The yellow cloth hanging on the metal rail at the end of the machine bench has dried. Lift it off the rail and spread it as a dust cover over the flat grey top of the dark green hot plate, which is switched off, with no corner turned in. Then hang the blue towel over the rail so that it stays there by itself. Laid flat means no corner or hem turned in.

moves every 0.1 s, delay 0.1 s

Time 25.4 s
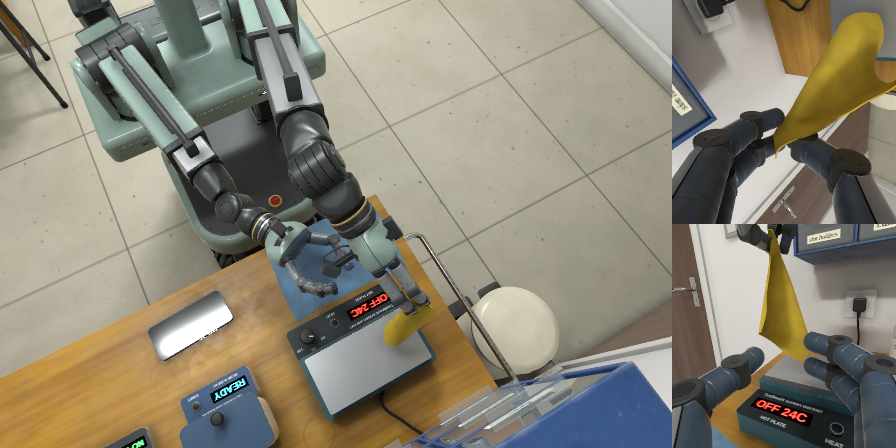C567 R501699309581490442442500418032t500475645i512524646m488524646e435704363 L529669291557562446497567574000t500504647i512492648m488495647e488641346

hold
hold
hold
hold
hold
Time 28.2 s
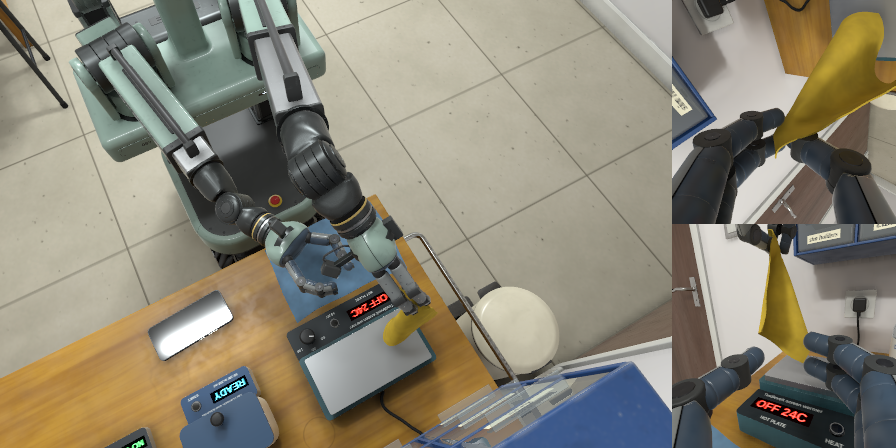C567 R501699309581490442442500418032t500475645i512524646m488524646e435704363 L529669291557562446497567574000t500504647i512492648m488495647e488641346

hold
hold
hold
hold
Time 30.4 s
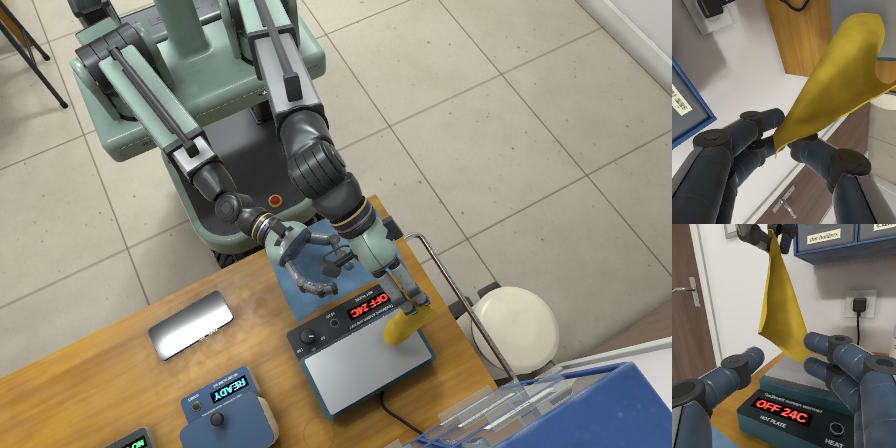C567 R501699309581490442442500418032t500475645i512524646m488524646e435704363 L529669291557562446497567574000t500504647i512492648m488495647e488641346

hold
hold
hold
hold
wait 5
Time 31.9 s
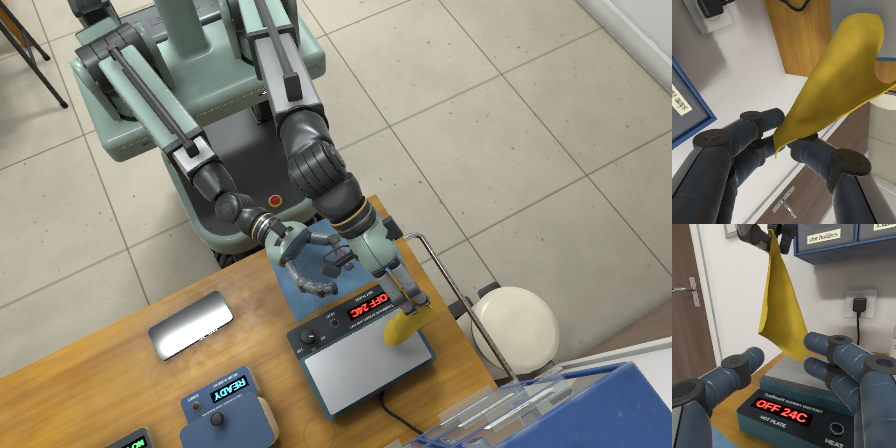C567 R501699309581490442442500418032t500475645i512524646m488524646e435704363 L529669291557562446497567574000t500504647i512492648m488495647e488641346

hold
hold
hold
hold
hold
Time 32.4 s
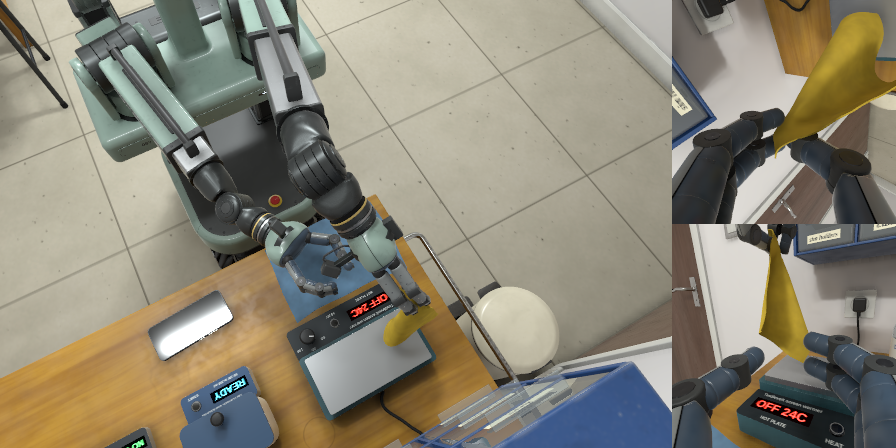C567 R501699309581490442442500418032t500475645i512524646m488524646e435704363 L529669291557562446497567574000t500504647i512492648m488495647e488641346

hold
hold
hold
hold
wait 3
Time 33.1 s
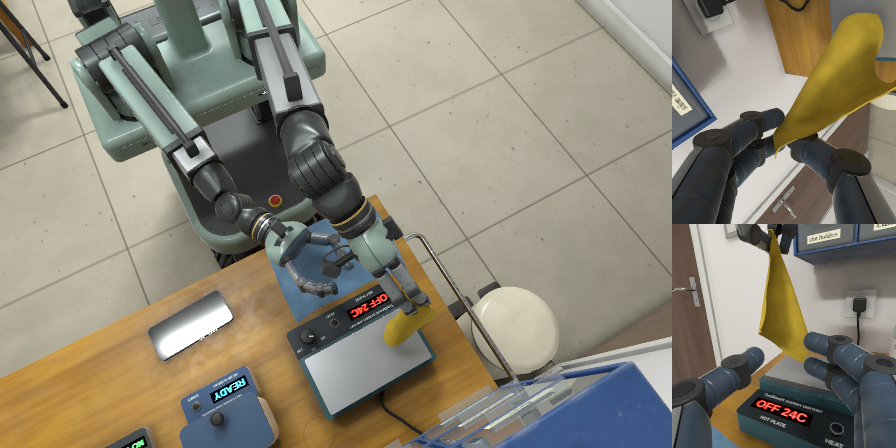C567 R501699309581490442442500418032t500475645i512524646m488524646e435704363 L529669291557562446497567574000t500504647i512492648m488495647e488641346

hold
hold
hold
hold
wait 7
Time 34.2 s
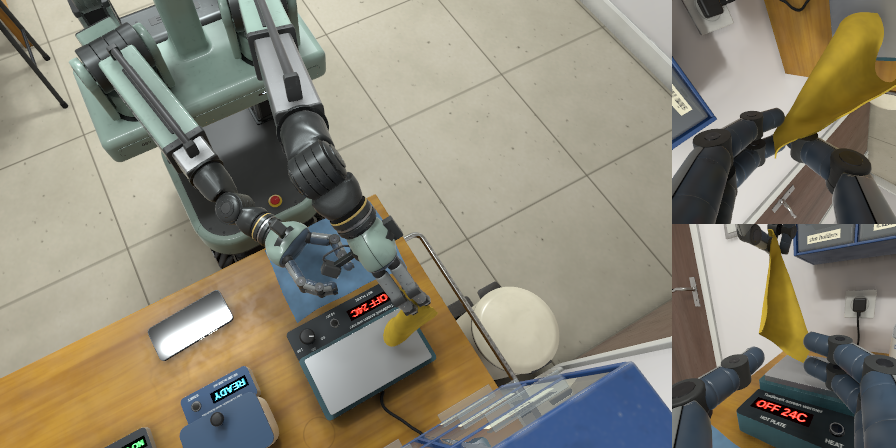C567 R501699309581490442442500418032t500475645i512524646m488524646e435704363 L529669291557562446497567574000t500504647i512492648m488495647e488641346

hold
hold
hold
hold
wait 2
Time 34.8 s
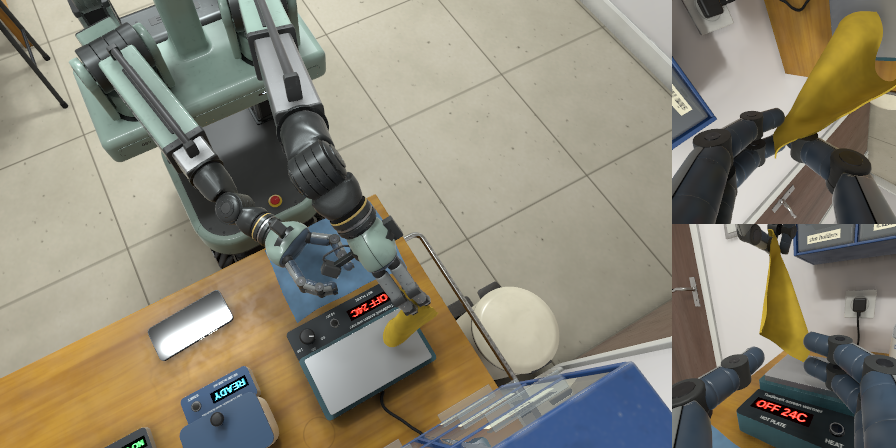C567 R501699309581490442442500418032t500475645i512524646m488524646e435704363 L529669291557562446497567574000t500504647i512492648m488495647e488641346

hold
hold
hold
hold
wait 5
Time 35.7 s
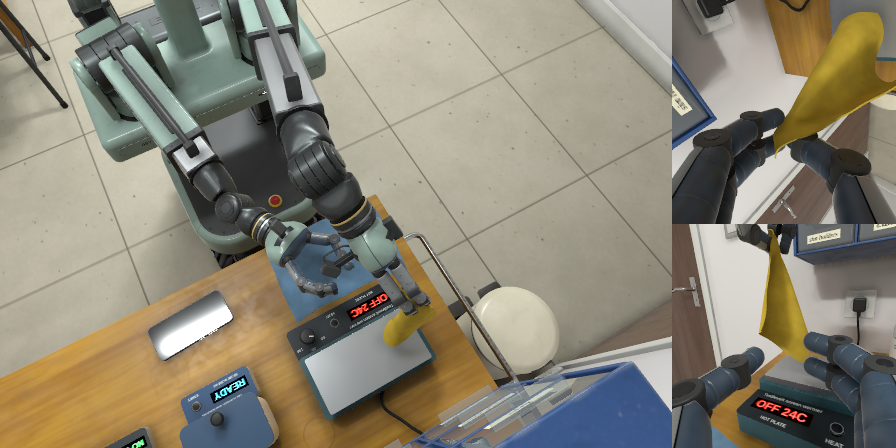C567 R501699309581490442442500418032t500475645i512524646m488524646e435704363 L529669291557562446497567574000t500504647i512492648m488495647e488641346

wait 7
R505497498500496500500
R511494496500492500500
R517492494500489500500
R521491494500487500500
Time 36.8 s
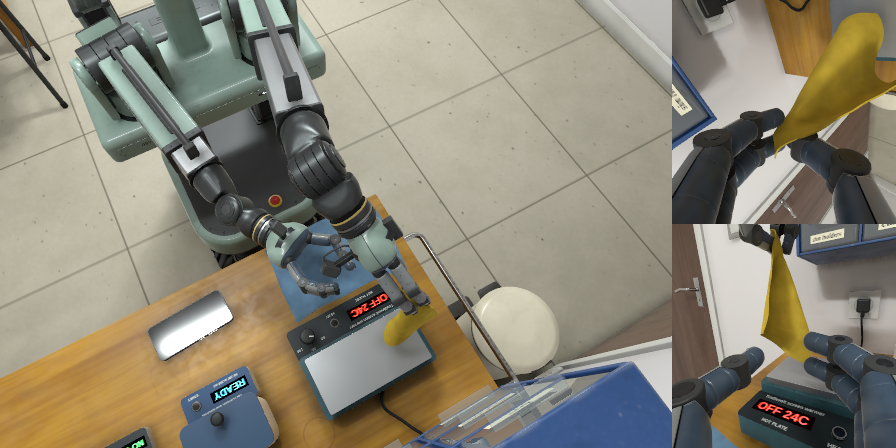C567 R503698308584490447446500416032t500475645i512524646m488524646e436703359 L529669291557562446497567574000t500504647i512492648m488495647e488641346

R522492493500487500500
R521493493500488500500
R520495493500491500500
R519496494500494500500
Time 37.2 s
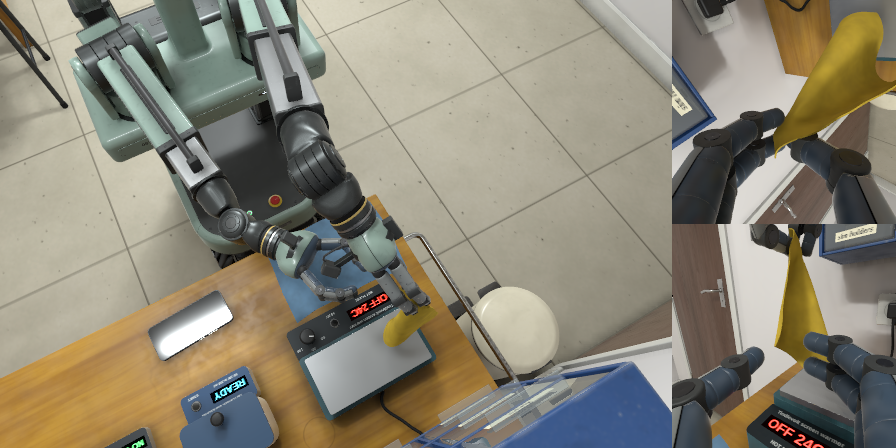C567 R510695306591490459459500409032t500475645i512524646m488524646e440701350 L529669291557562446497567574000t500504647i512492648m488495647e488641346

R519497494
R519498493
R519498493500499500500
R517499493
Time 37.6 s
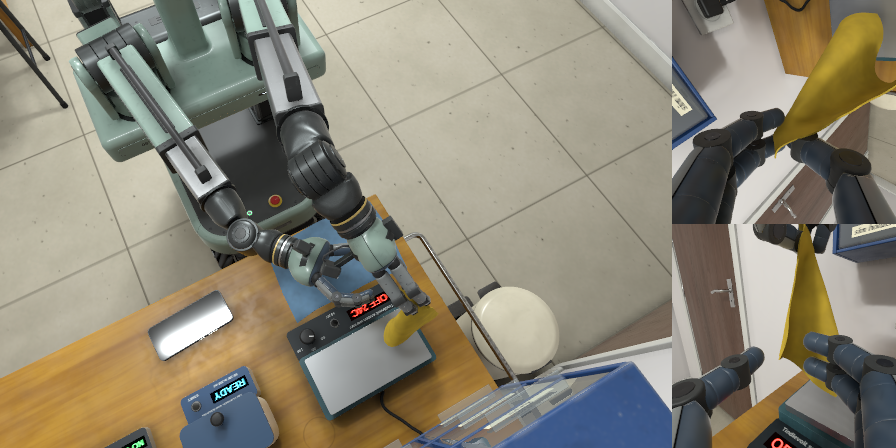C567 R516695304592490462462500407032t500475645i512524646m488524646e446701346 L529669291557562446497567574000t500504647i512492648m488495647e488641346

R512499495
hold
hold
hold
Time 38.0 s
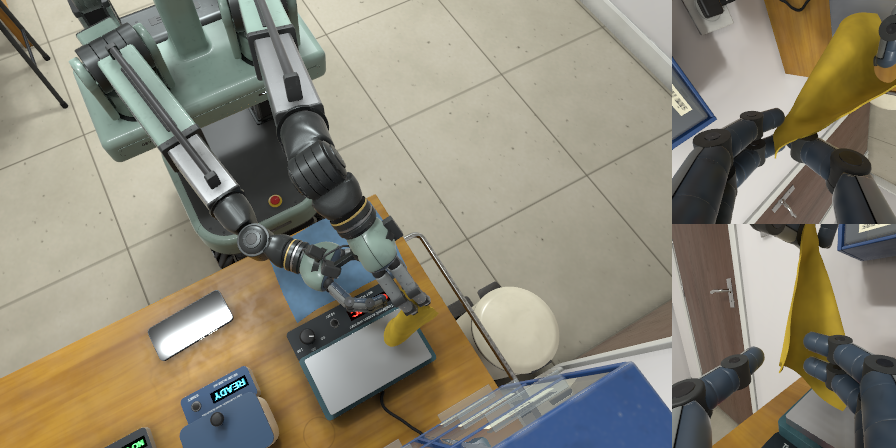C567 R520695302592490463463500407032t500475645i512524646m488524646e448700345 L529669291557562446497567574000t500504647i512492648m488495647e488641346

hold
hold
hold
hold
hold
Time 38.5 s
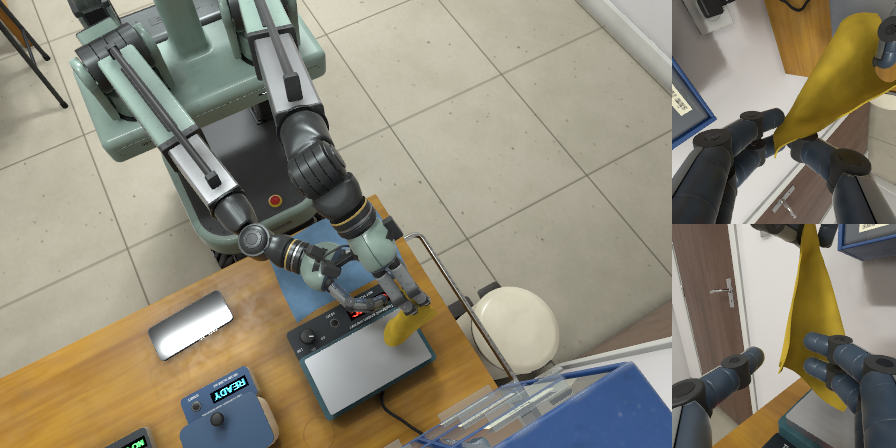C567 R520695302592490463463500407032t500475645i512524646m488524646e448701345 L529669291557562446497567574000t500504647i512492648m488495647e488641346

hold
hold
hold
hold
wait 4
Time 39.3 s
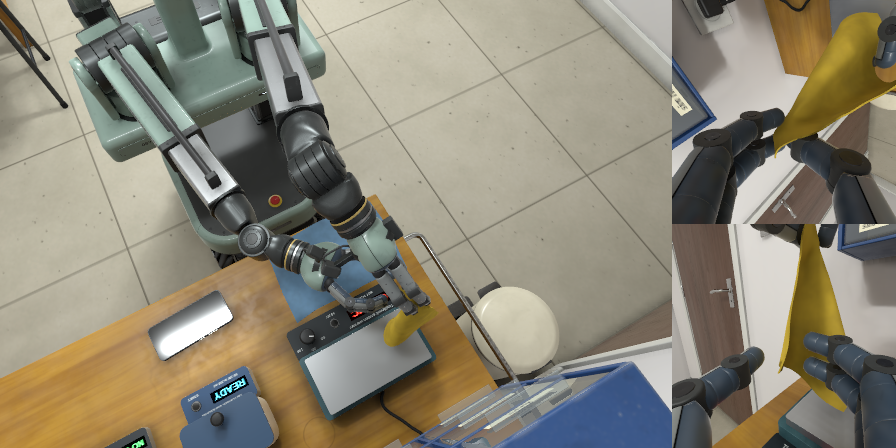C567 R520695302592490463463500407032t500475645i512524646m488524646e448701345 L529669291557562446497567574000t500504647i512492648m488495647e488641346

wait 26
R502498501t500504500i500495500m500495500
R503498501
Rt500505500
Rt500504500i500495500m500495500
Rt500504500i500495500m500495500
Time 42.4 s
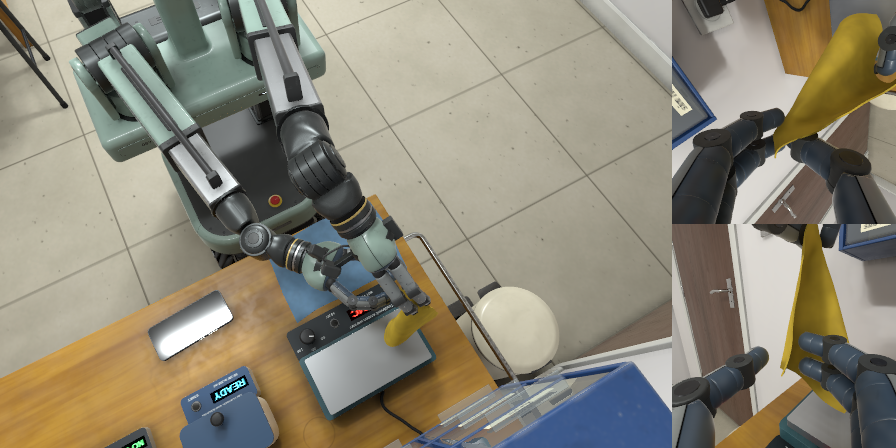C567 R521695302592490463463500407023t500479645i512520646m488520646e449700345 L529669291557562446497567574000t500504647i512492648m488495647e488641346

Rt500504500
R500499501t500504500i500495500m500495500
Rt500504500i500495500m500495500
Rt500504500i500495500m500495500
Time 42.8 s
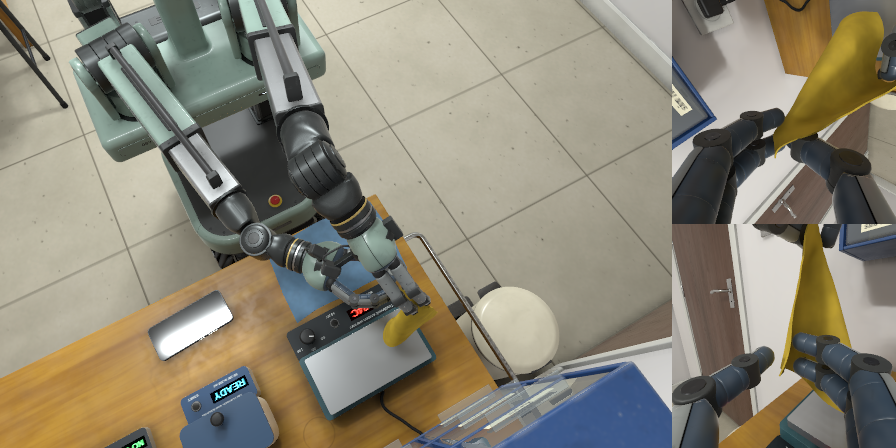C567 R521694302592490463463500407012t500484645i512514647m488514647e449700345 L529669291557562446497567574000t500504647i512492648m488495647e488641346

Rt500504500i500495500m500495500
Rt500504500i500495500m500495500
Rt500504500i500495500m500495500
Rt500504500i500495500m500495500
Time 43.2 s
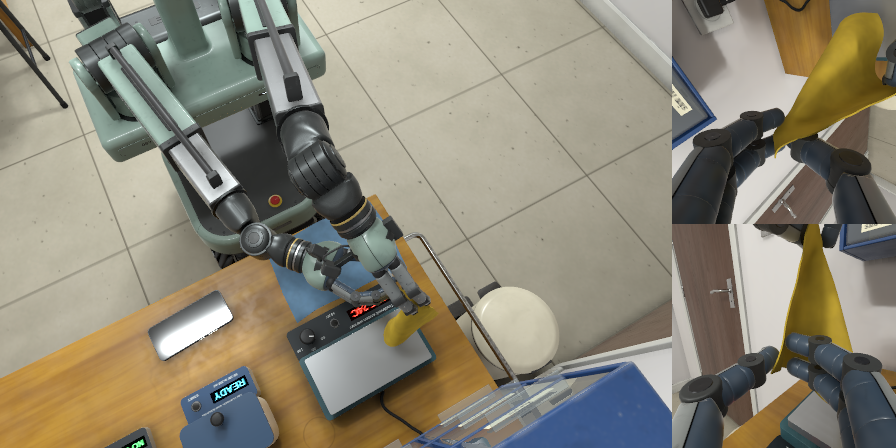C567 R521694302592490463463500407002t500489645i512508647m488508647e449700345 L529669291557562446497567574000t500504647i512492648m488495647e488641346

Rt500504500i500495500m500495500
Rt500504500i500495500m500495500
Rt500505500i500494500m500494500
Rt500506499
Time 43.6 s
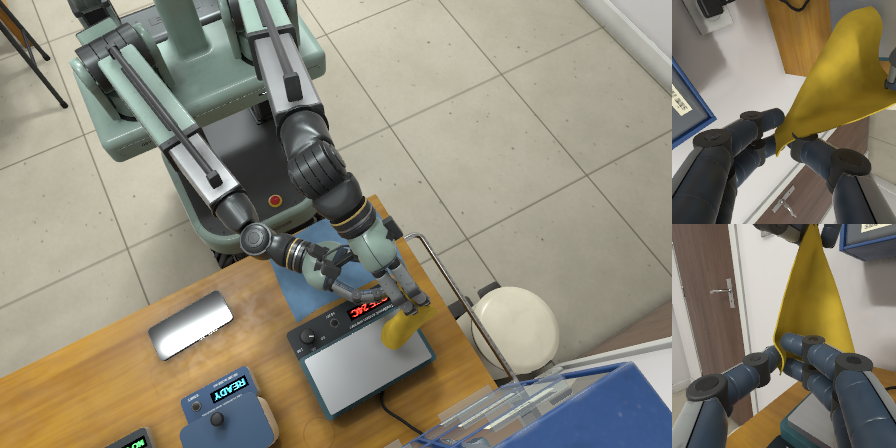C567 R521694302592490463463500407000t500491646i512505648m488504648e449700345 L529669291557562446497567574000t500504647i512492648m488495647e488641346

Rt500503499i500497499m500498499
Rt500508497i500493497m500493497
R499498499499500501500t500512494i500489495m500490495 L500499499
R498498497497500502500t500514493i500487494m500488494 L500498498499501501500
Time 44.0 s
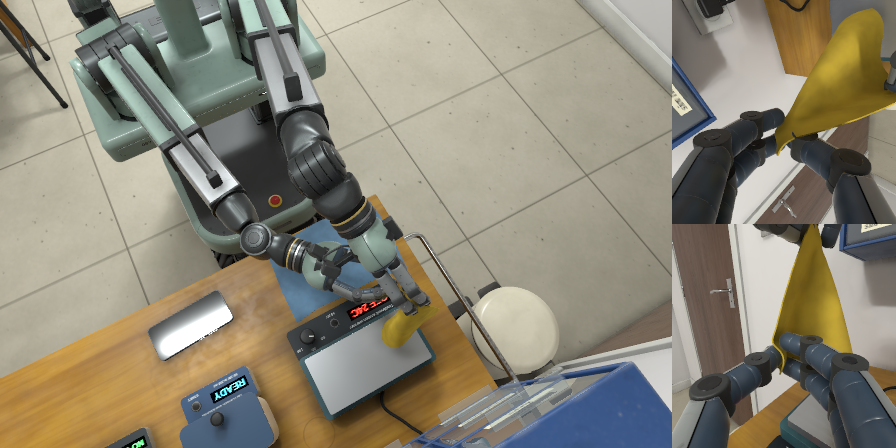C567 R521694302592490463463500407000t500492647i512504648m488503648e449700345 L529669291557562446497567574000t500504647i512492648m488495647e488641346

R496497492493500504500 L501498495496502501500
R494497487489501507500m500489495 L503498492494503502500
R491496482485501510500 L504499490492504503500
R489495479483501512500 L505499489490504503500
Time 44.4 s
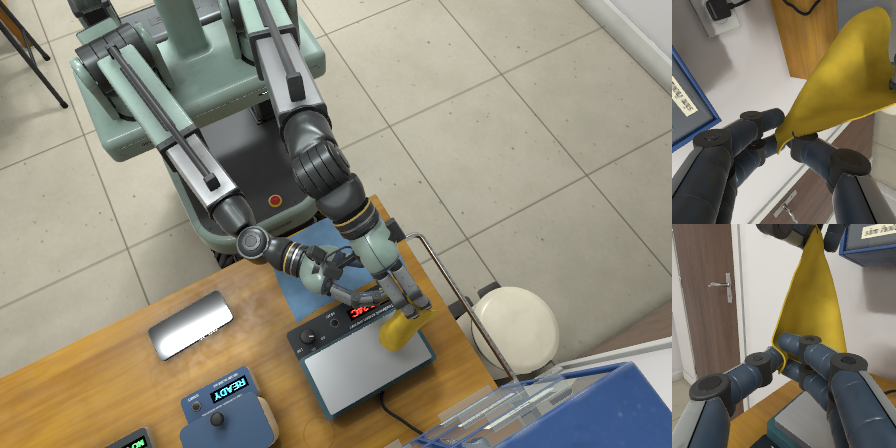C567 R519694299593492463462488408000t500492646i512503648m488502647e448699341 L530669288554560441497571570000t500504647i512492648m488495647e490642346

R488494477481501512500 L505500489489505503500
R487493476481501512500 L505500489489505503500
R487493475481501512500 L506501489489505504500
R488492475481501513500 L506502490489505504500
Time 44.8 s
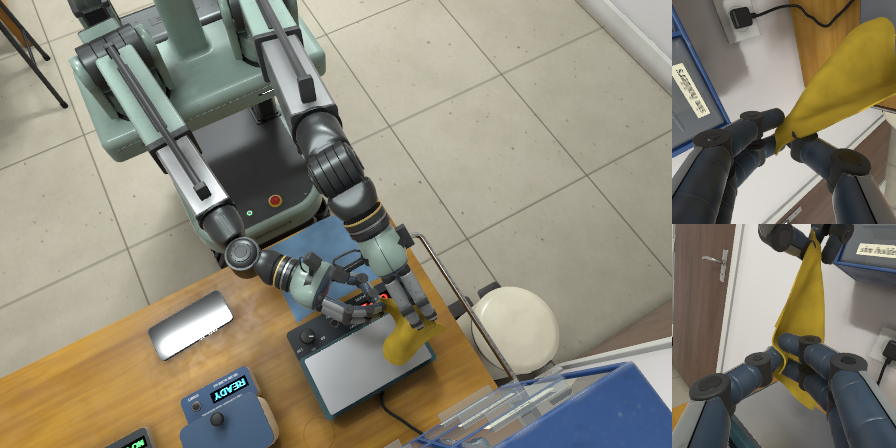C567 R516692291593497463465463414000t500493646i512503648m488502647e445695334 L532669284549554432498579561000t500504647i512492648m488495647e495645348

R488491474481501513500 L506503490489505504500
R488489474481501513500 L506504491489505503500
R488489473481501512500 L505505491489505503500
R489488474481501512500 L504506491489505503500
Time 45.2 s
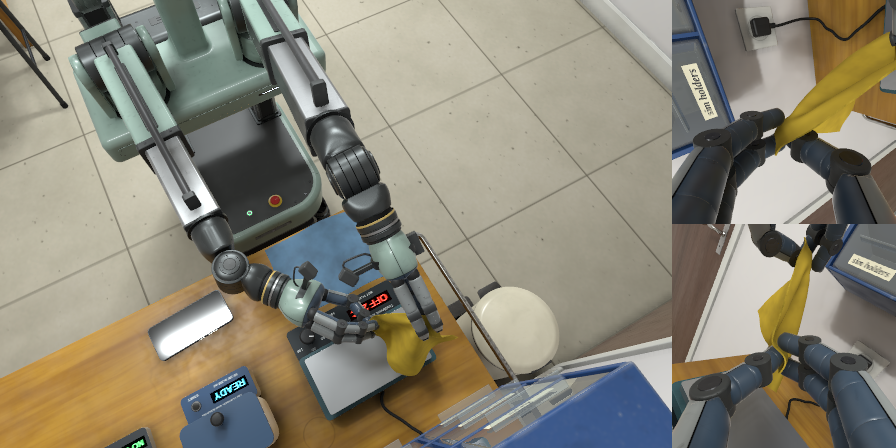C567 R512689282593503462471441425000t500493646i512503648m488502647e442690327 L533670281543547423498586551000t500504647i512492648m488495647e499650350

R490487474481501512500 L503506492489505504500
R490486474481501513500 L503507492490505504500
R492486474481501513500 L502507491490505504500
R493486474481501512500 L501507490489505503500
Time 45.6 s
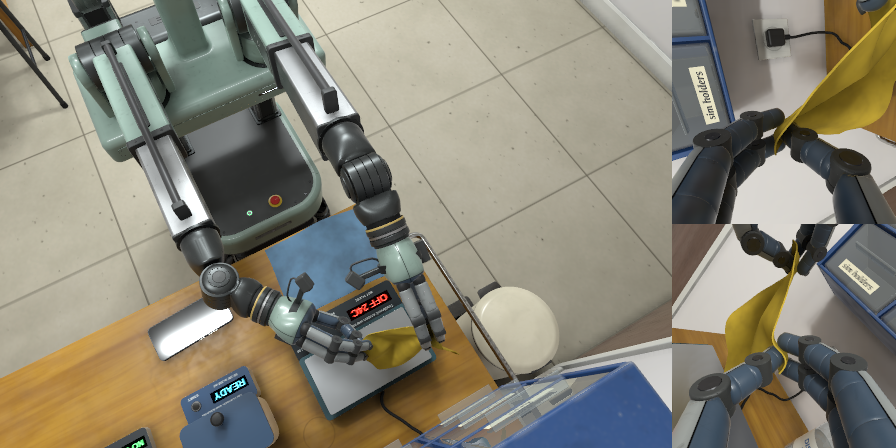C567 R509685273592507461480422440000t500493646i512503648m488502647e441684319 L534672278536539416497591541000t500504647i512492648m488495647e503656351

R494486474481501512500 L500508490489505503500
R495487475481501512500 L499508490489505503500
R496486476481501513500 L498507489489505504500
R496487477481501513500 L497507488489505504500
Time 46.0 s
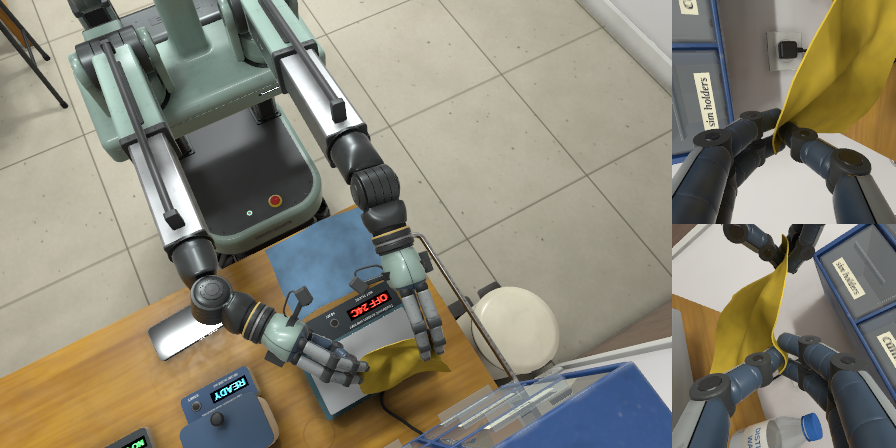C567 R507681265590511458492409459000t500493646i512503648m488502647e441678313 L534675274530530409495595530000t500504647i512492648m488495647e506663351

R497488478481501512500 L496506488490505504500
R497489479482501511500 L496506488490504503500
R498490483485501510500 L497504490491504503500
R498492487488500508500 L498502493493503502500
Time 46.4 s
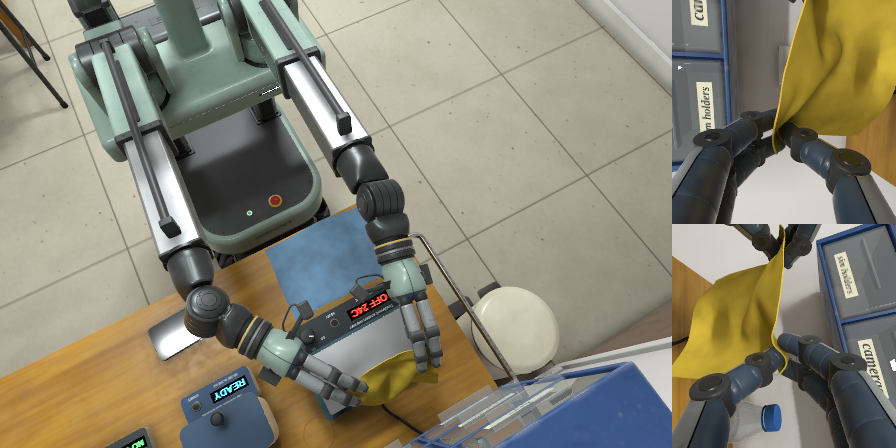C567 R506678258588514454504402478000t500493646i512503648m488501647e441674308 L533677270524520405493598519000t500504647i512492648m488495647e508670350

R499495493 L499501496
R499497497496500502500
R500499499
R500499500
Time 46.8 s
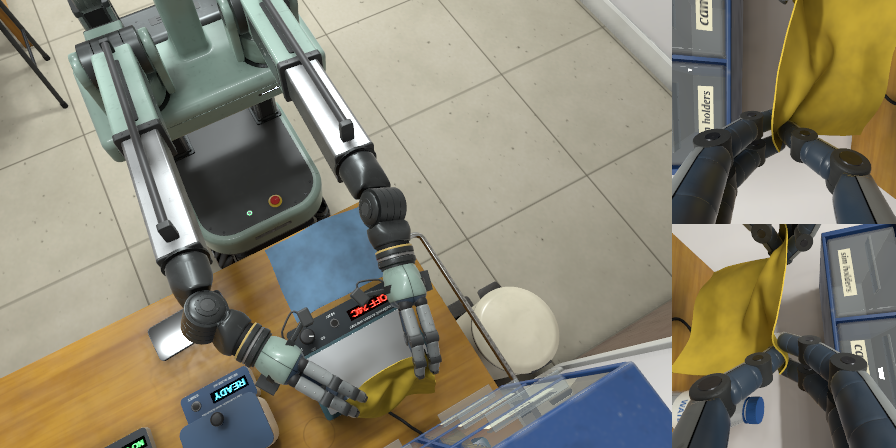C567 R506677256587514453508401485000t500493646i512503648m488501647e441673306 L532678268523517404492598516000t500504647i512492648m488495647e509672349

hold
hold
hold
hold
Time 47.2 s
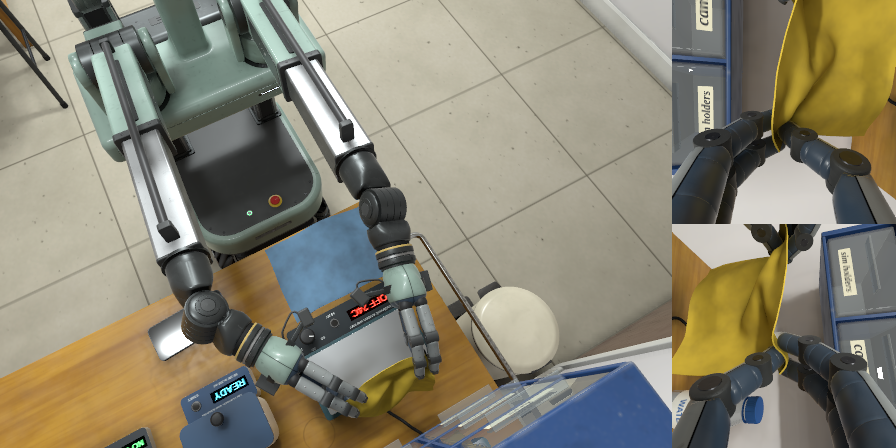C567 R506677256587514453508401485000t500493646i512503648m488501647e441673306 L532678268523517404492598516000t500504647i512492648m488495647e509672349

hold
hold
hold
hold
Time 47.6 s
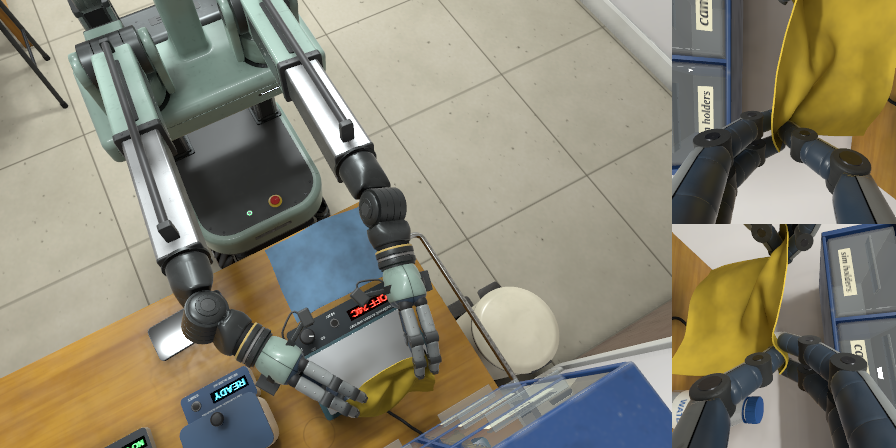C567 R506677256587514453508401485000t500493646i512503648m488501647e441673306 L532678268523517404492598516000t500504647i512492648m488495647e509672349

hold
hold
hold
hold
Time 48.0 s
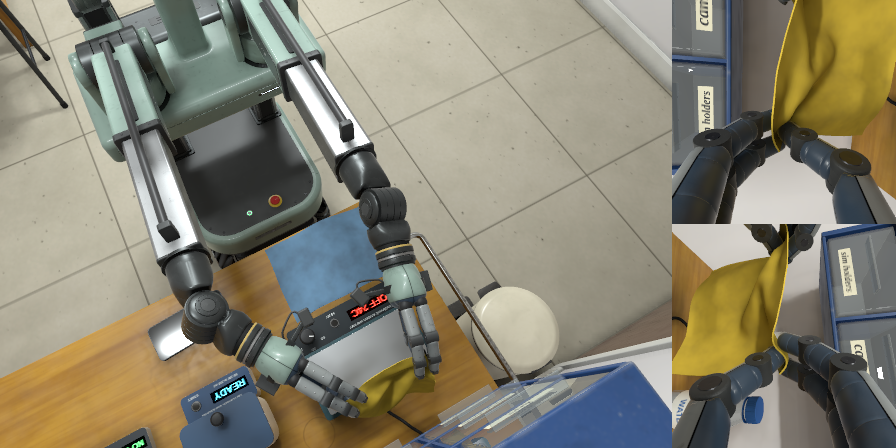C567 R506677256587514453508401485000t500493646i512503648m488501647e441673306 L532678268523517404492598516000t500504646i512492648m488495647e509672349

hold
hold
hold
hold
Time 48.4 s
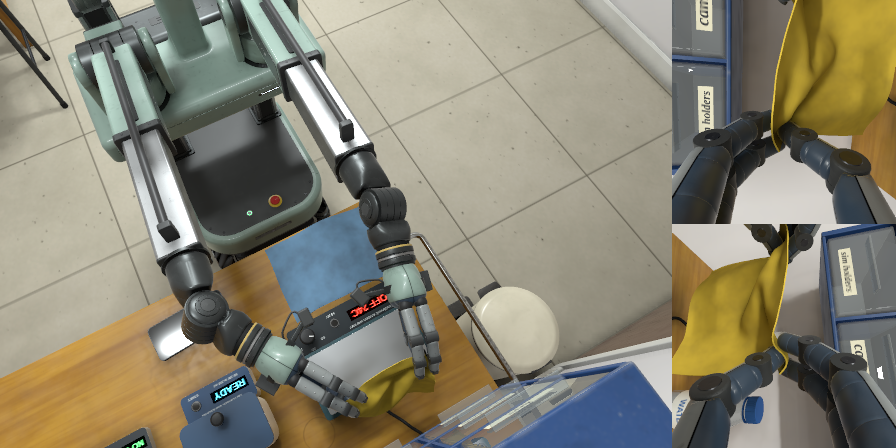C567 R506677256587514453508401485000t500493646i512503648m488501647e441673306 L532678268523517404492598516000t500504646i512492648m488495647e509672349

hold
hold
hold
hold
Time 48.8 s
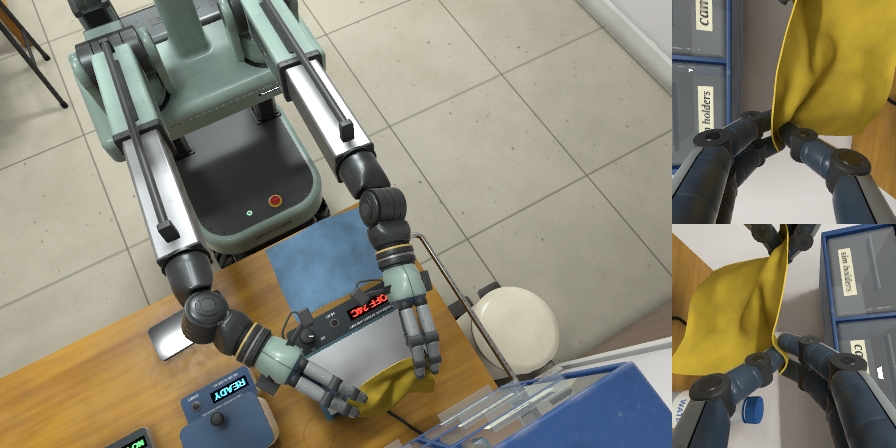C567 R506677256587514453508401485000t500493646i512503648m488501647e441673306 L532678268523517404492598516000t500504646i512492648m488495647e509672349

hold
hold
hold
hold
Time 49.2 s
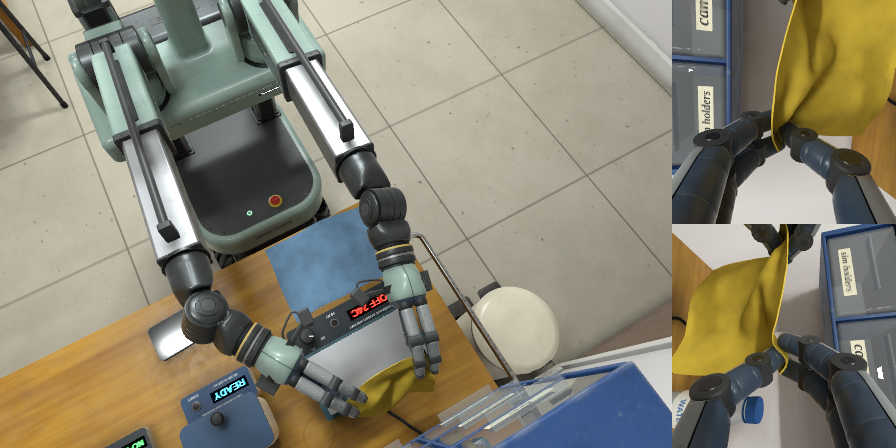C567 R506677256587514453508401485000t500493646i512503648m488501647e441673306 L532678268523517404492598516000t500504646i512492648m488495647e509672349

hold
hold
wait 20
R500503500501500501500 L500503500501500501500
R501509499502500501500 L500509499
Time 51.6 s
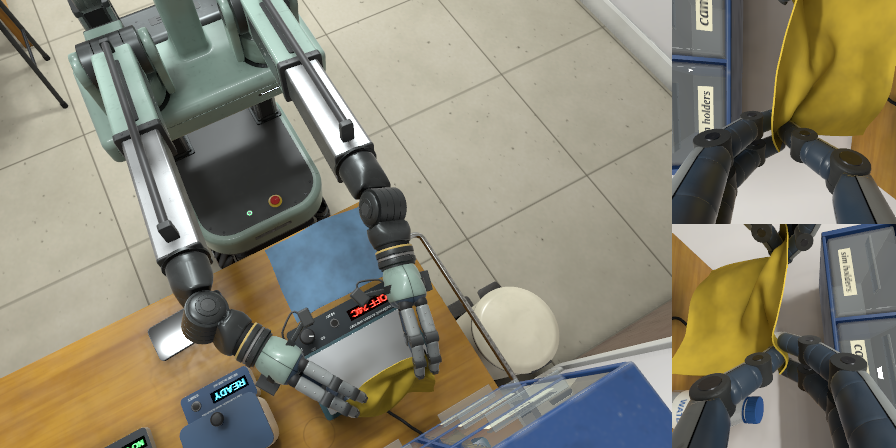C567 R506677256587514453508402485000t500493646i512503648m488501647e441673306 L532678268523517404492598516000t500504646i512492648m488495647e509672349

R501519498504500502500 L501519498503500502500
R501527498506500503500 L501527498505500503500
R500532500509500505500 L501532500509500505500
R498533503512500507500 L499533503512500507500
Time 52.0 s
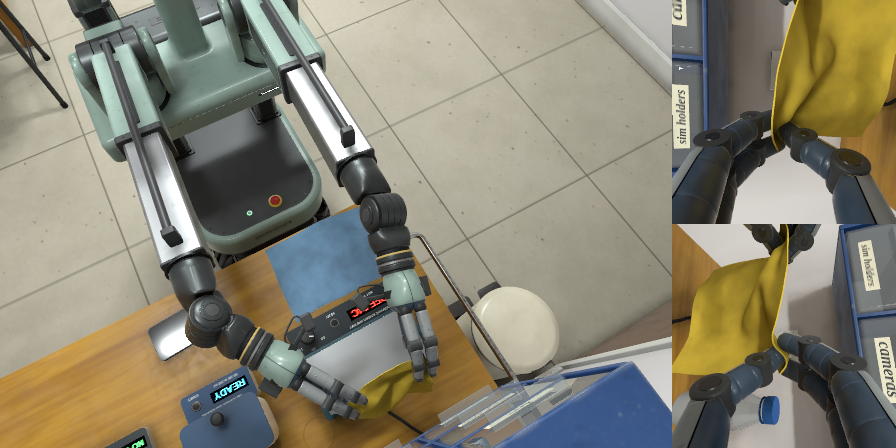C567 R506685255587520454511403479000t500493646i512503648m488501647e442677305 L533686268522523405489597521000t500504646i512492648m488495647e509676348

R495531510515500509500 L496531509515500508500
R492528516517500510500 L492529516517500509500
R488525522519500510500 L488527523519500510500
R486523526519500510500 L486524527520500510500
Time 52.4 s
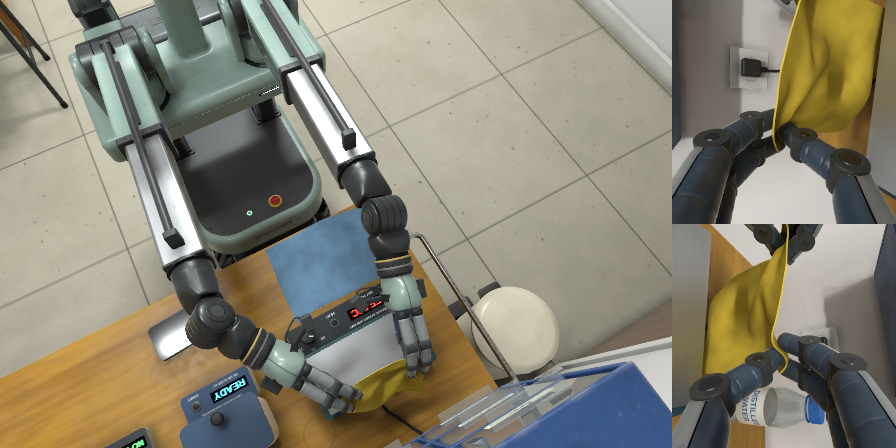C567 R504696259584537460521410462000t500493646i512503648m488501647e442677306 L531697272519542411479590538000t500504646i512492648m488495647e509675349

R485522527519500511500 L485523527520500511500
R486521526519500511500 L486522526520500510500
R487520524519500511500 L487521525519500510500
R488519522519500510500 L488519523519500510500
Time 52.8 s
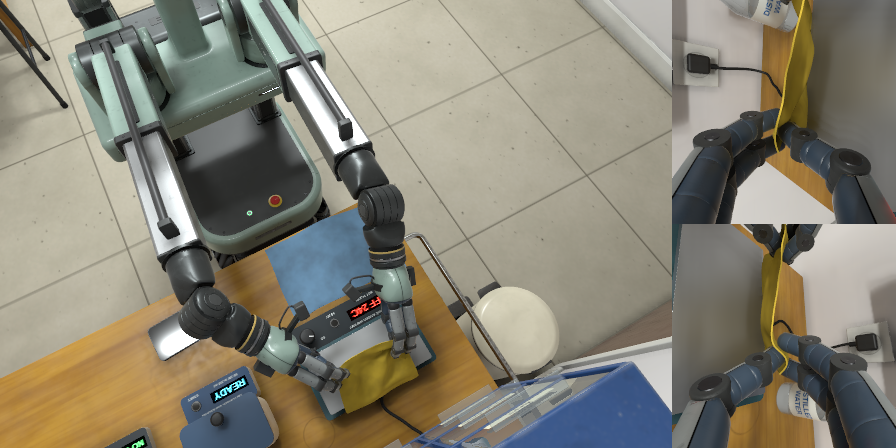C567 R499704268578554469531423443000t500493646i512503648m488501647e440675309 L526705281513562423470577556000t500503646i512492648m488495647e508672351

R489516520517500510500 L488517522517500510500
R490514518516500509500 L490514519516500509500
R492510515513500507500 L492511515513500507500
R495507511509500505500 L495507511510500505500
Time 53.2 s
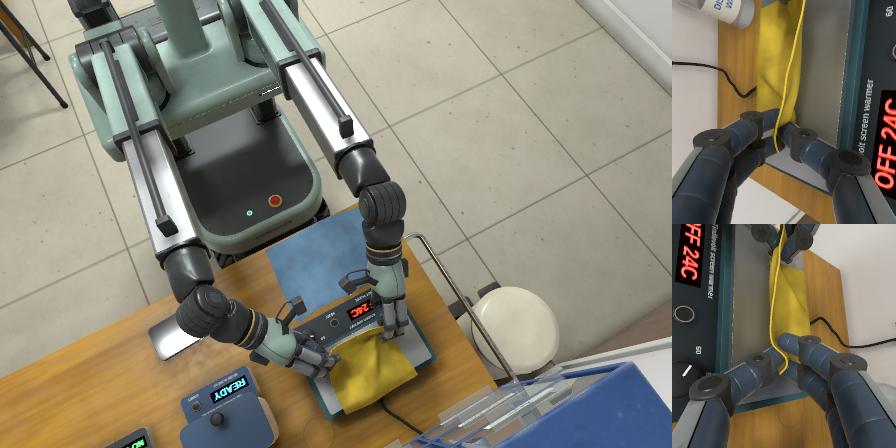C567 R495710274572566480537439431000t500493646i512503648m488501647e440674308 L522711288505576435462562569000t500503646i512492648m488495647e509670350

R497504506505500503500 L497504506
hold
hold
hold
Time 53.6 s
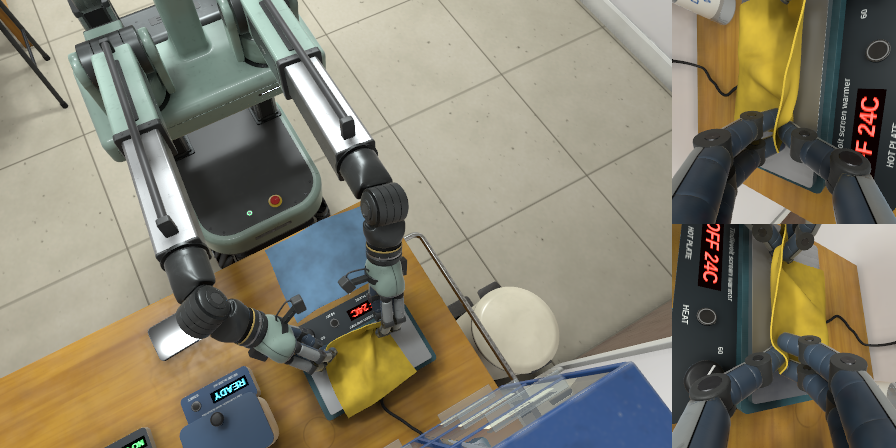C567 R495711276571569483539443428000t500493646i512503648m488501647e441673308 L521712289504579439461557572000t500503646i512492648m488495647e509669349

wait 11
R499498502t500511495i500491495m500493496 L499498502t500489494i500510495m500508496
R498498503t500501498i500502498m500504499 L499498504t500503498i500499498m500497499
R496498504t500488500i500515499m500516500 L498497506t500519500i500486499m500483500
R496497504t500483500i500519499m500521500 L498497507t500525500i500480499m500478500
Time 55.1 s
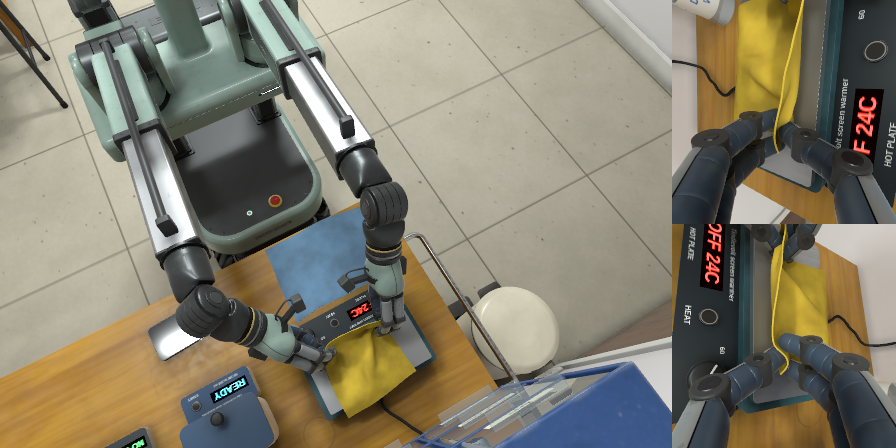C567 R494711276571569483539443428000t500492645i512506647m488505646e440673309 L521712290504579439461557572000t500507645i512490647m488492646e509669350

R494496505t500481501i500519500m500521500 L498495510t500524500i500481500m500478500
R493494507t500490500i500511500m500512500 L498493514t500513500m500488500
R488491510t500497500m500504500 L498491520m500495500
R483487512i500501500 L498489525501502499500t500501500
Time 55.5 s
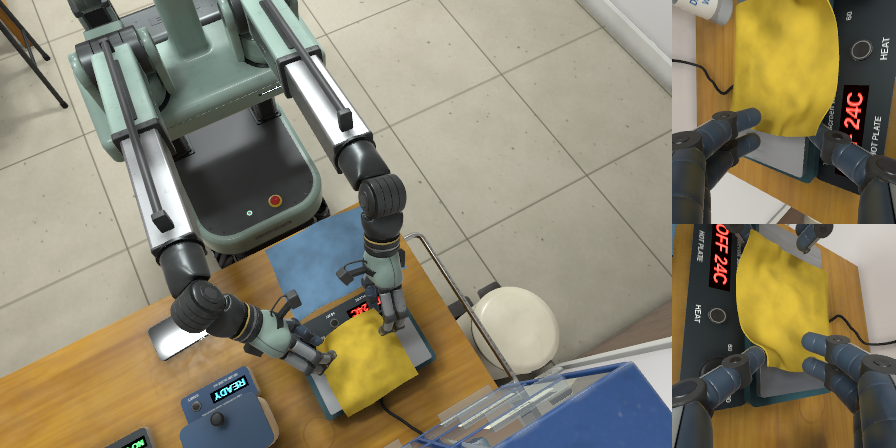C567 R492709278571569483539443428031t500475646i512523647m488523646e438672311 L520710294504579439461557572041t500530646i512472647m488472647e508668354

R478483511 L499490525502505497500
R475480509 L499493523504508495500
R468477505 L500498521506513493500
R462472501 L501500520508516492500
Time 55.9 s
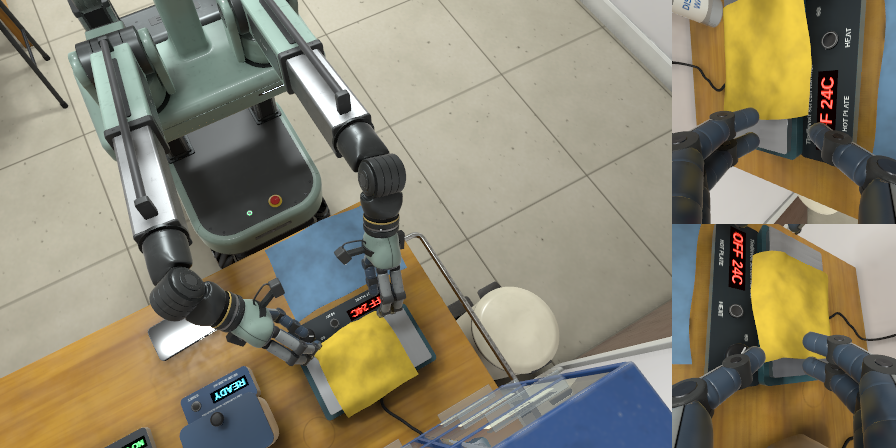C567 R484704282571569483539443428030t500476646i512523647m488523646e431667314 L520708302503581442469556577041t500530646i512472647m488472647e508665360

R455468497 L502501521509519491500
R452465495 L502501521509520490500
R453466495 L502502521509521490500
R458469496 L501502521509520489500
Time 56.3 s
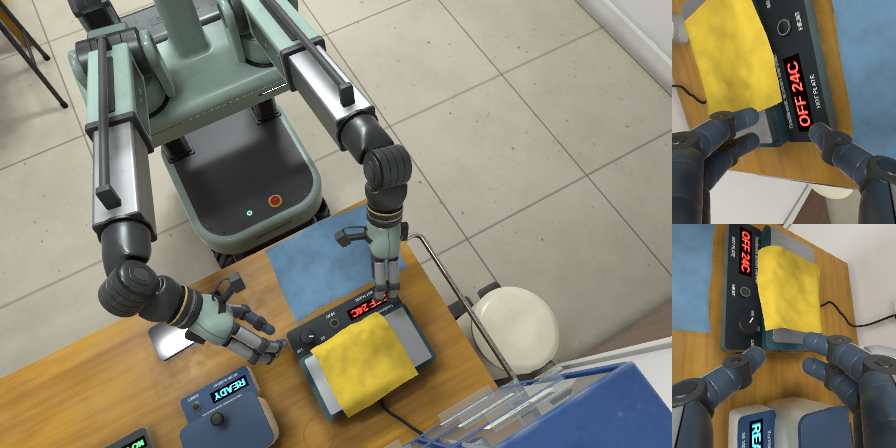C567 R469693280571569483539442428030t500476646i512523647m488523646e418658313 L520709309500586450493550586041t500530646i512472647m488472647e510663361

R466476497 L501502521510520489500
R475481498 L501502521510520490500
R485489499 L502502521510520490500
R493494499 L502502521510520490500
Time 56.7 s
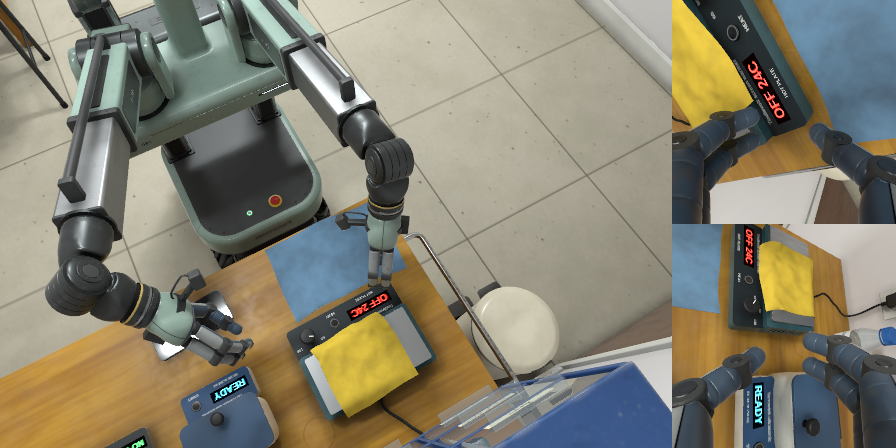C567 R459686279571569483539443428030t500476646i512523647m488523646e410653312 L521710316500591459519540590041t500530646i512472647m488472647e510662362

L501502520509520490500
L501502520509521489500
L501502520509521489500
L501503521510520489500
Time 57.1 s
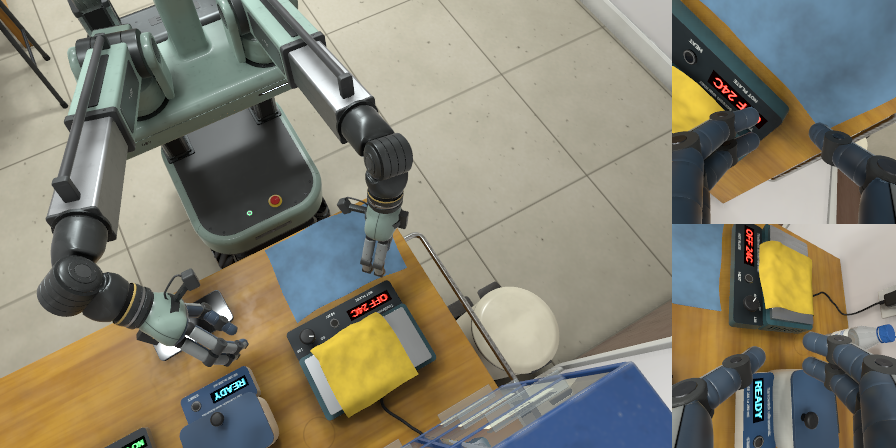C567 R459686279571569483539443428030t500476646i512523647m488523646e410652312 L521711323503595469544527585041t500530646i512472647m488472647e509661364

L501503521510520490500
L501503521510520490500
L501504521510520490500
L501505520509519491500
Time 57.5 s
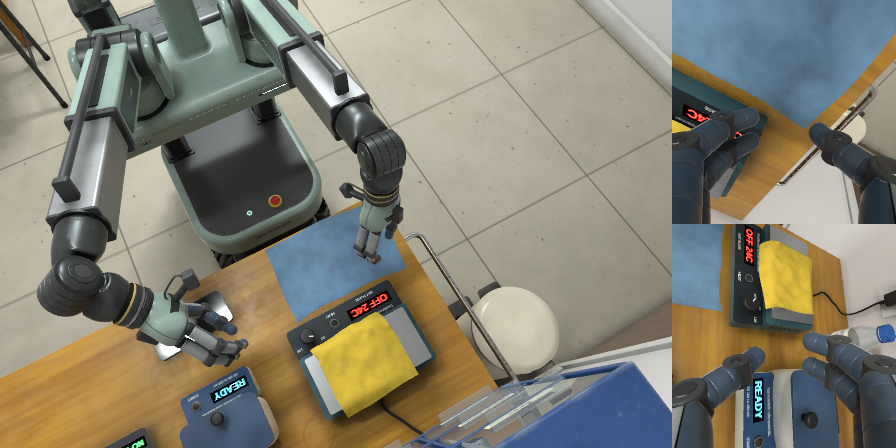C567 R459686279571569483539443428030t500476646i512523647m488523646e410652312 L522713330508597478565511575041t500530646i512472647m488472647e506661365

L500509517509518494500
L500514513508516497500
L499519510508514500500
L498522509508512502500
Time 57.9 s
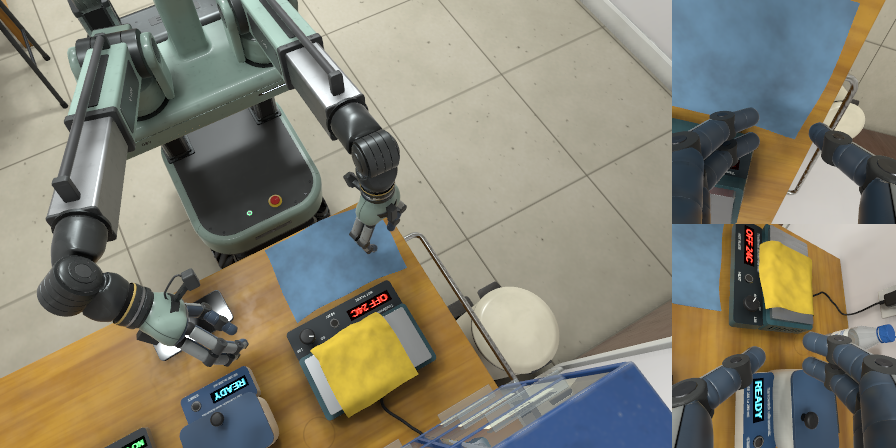C567 R459686279571569483539443428030t500476646i512523647m488523646e410652312 L522717335510598486579501561041t500530646i512472647m488472647e506664366

L498526508508512503500
L498528507508511504500
L498526505507510504500
L498522504506508504500
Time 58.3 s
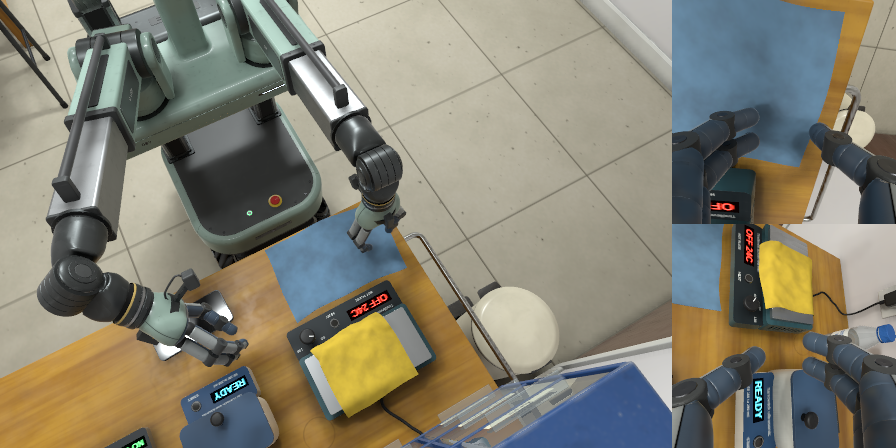C567 R459686279571569483539443428030t500476646i512523647m488523646e410652312 L521726338504600494586499551041t500530646i512472647m488472647e508671363

L499513503
L499506502502503502500
hold
hold
